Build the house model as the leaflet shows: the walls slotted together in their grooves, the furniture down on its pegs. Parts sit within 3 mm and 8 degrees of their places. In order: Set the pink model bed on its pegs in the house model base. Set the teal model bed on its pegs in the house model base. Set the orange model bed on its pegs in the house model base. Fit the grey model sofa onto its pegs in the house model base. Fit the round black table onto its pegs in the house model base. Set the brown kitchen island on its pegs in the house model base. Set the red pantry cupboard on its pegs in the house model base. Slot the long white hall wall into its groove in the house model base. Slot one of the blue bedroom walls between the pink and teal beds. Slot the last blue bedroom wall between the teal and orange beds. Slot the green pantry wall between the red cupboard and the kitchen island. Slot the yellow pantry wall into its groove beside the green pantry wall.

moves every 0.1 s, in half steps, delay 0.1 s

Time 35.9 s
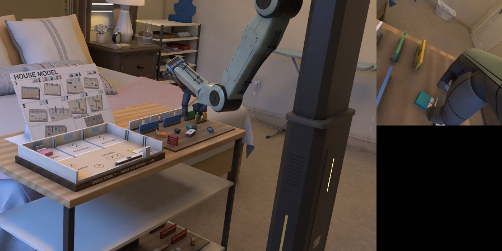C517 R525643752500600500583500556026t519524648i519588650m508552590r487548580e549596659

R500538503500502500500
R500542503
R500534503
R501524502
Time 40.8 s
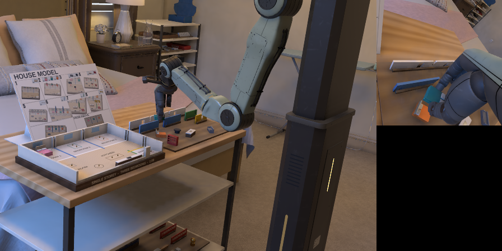C517 R488636721501600502482498598014t520533648i521578650m508554576r486551567e558605635

R459496466500464500500
R459496466498464501500
R462498466498464501500
R462498466500464503500
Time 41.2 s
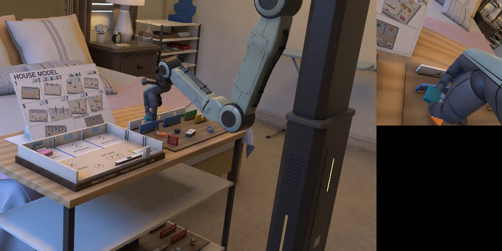C517 R479636713501600502456499590014t520533648i521578650m508554576r486551567e558606634

R459498466500464503500
R459498466500464500500
R460500467500464500500
R462500466498464501500
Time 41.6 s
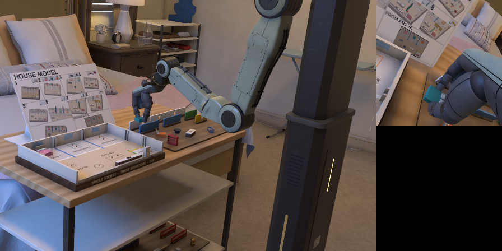C517 R470635706500600502433498574014t520533648i521578650m508554576r486551567e557605634

R462498466498464501500
R459498466500462503500
R459500466500464503500
R462500466500464500500
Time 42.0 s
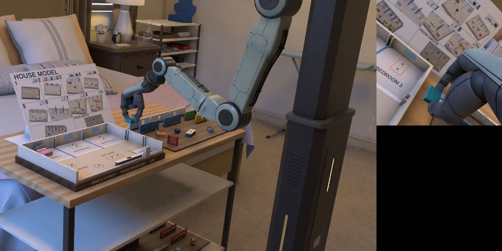C517 R461635698499600502414498552014t520533648i521578650m508554576r486551567e555605635

R460498467500464500500
R460500467498464501500
R461500464498464501500
R461502464498464501500
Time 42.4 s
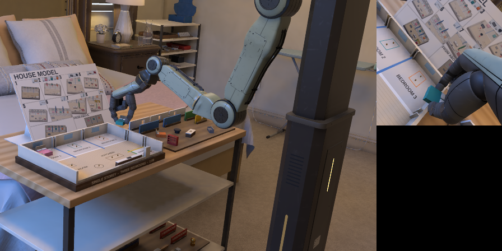C517 R452635690498600502403498526014t520533648i521578650m508554576r486551567e550603637

R460502467498464501500
R460502467498464501500
R459502466500464500500
R459502466501464502500
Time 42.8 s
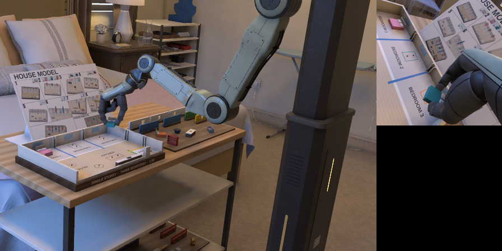C517 R443635683498600501400498498014t520533648i521578650m508554576r486551567e544601641

R460502467500464503500
R462504466498464501500
R462506466498464501500
R460506467498464501500
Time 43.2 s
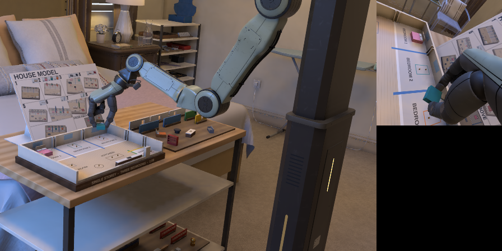C517 R435636675497600501405497470014t520533648i521578650m508554576r486551567e535597644

R460508467500464500500
R459508466500464500500
R459512466498464501500
R460514467498464501500
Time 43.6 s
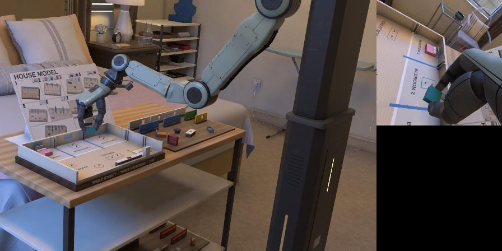C517 R426638667497600500417497445014t520533648i521578650m508554576r486551567e525590647

R463520468500466500500
R466524471501468502500
R476530478500478503500
R486530488498488501500
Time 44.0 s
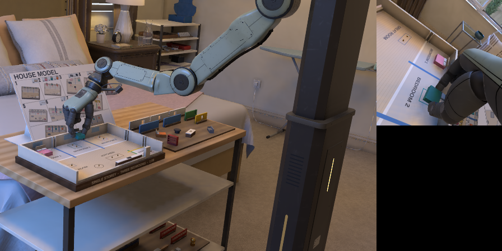C517 R417643660497600499434497425014t520533648i521578650m508554576r486551567e512580650

R495518494500494500500
hold
hold
hold
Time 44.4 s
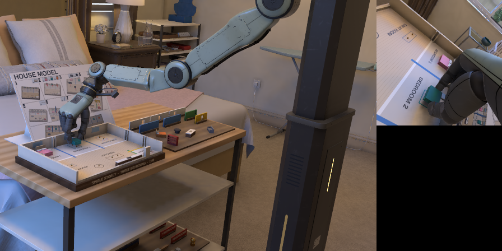C517 R415647658497600498439497421014t520533648i521578650m508554576r486551567e508576650

R500504503500498500500
R500506503500496500500
R500506503
R501506502
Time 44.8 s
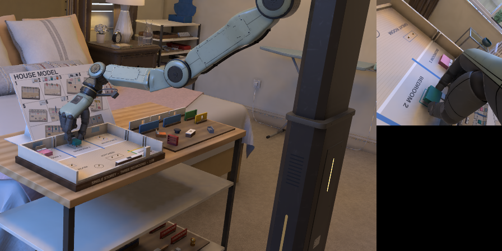C517 R415648659497600498440497420014t520533648i521578650m508554576r486551567e507575651

R500506500
R500508500
R500510500
R500508500
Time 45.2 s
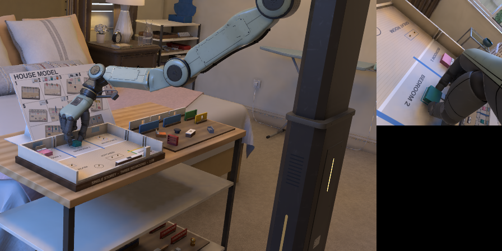C517 R415649659497600498441497420014t520533648i521578650m508554576r486551567e507574651

hold
hold
Rt501513497i502486496
R500502500t500504499i500495499
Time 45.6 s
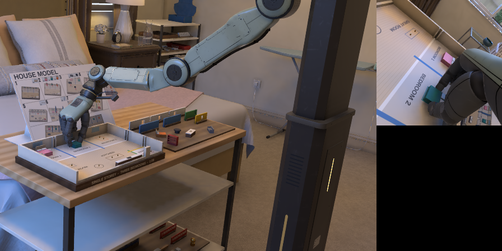C517 R415650659497600499441497420013t520533648i521578650m508554576r486551567e507574651

Rt500499500i500501500
hold
Rt500499500i500501500
Rt500499500
Rt500497500i500502500
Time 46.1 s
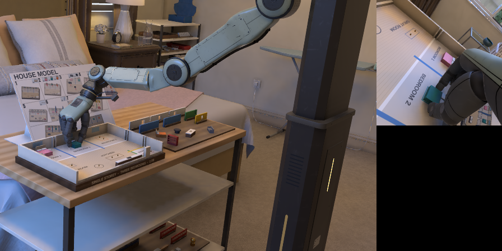C517 R415650659497600499441497420016t520532648i521580650m508554576r486551567e507574651

Rt500496500i500503500
Rt500495500
hold
Rt501495501
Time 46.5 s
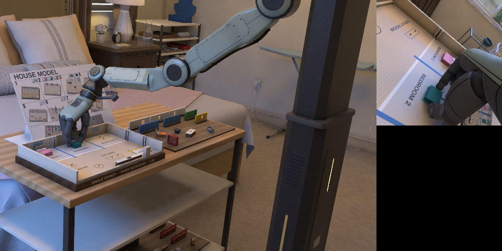C517 R415650659497600499441497420019t520530648i520583650m508554576r486551567e507574651

Rt500494501i499502500m500499506r500498505
R500498500t500494501m500499507r500497507
R503482500t499494501m500500507r500497508
R505462504500502503500i500502500m500501505r500499507
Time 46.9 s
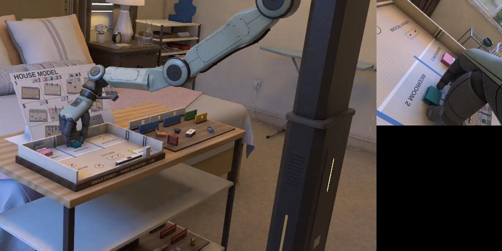C517 R415650659497600499441497420026t520524649i520585650m508553581r487549573e507574651

R514456512496510505500t499500500i500502500m500500503r500500505
R523462518495518506500t500502500m500500503r500500504
R531466522494522509500m500500503r500500502
R538470527494528512500
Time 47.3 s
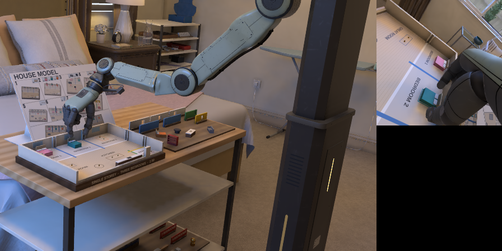C517 R419641661492600497434493426028t519524649i520587650m508554586r487548579e514582650

R543478530493534510500m500500502
R547484532493534510500
R547488532494534509500m500499501
R547492532496536508500m500499501
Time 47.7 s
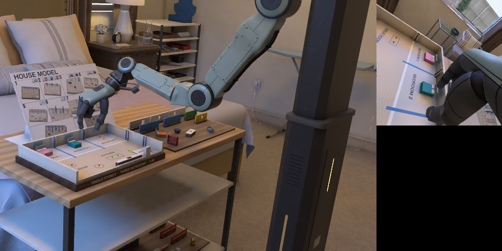C517 R428636668483598495419483444027t519525649i520587650m508553588r487548579e530593647

R547494532496536508500m500499501
R545494534496536508500m500500501
R545496534496536505500
R547498532496536505500
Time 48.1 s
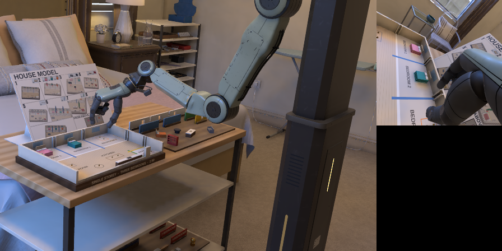C517 R438634676476597498408477470026t519525649i520587650m508553589r487548579e545601641

R546500531498536504500
R544500532497536502500
R544500532497536502500
R544502532497536502500
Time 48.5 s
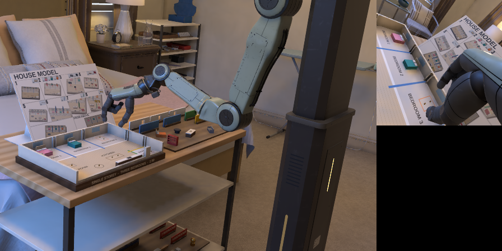C517 R448634683473596502404473497026t519525649i520587650m508553589r487548579e556605635

R544502532494536502500
R544502532493536500500
R544502532494536499500
R543504530494536499500
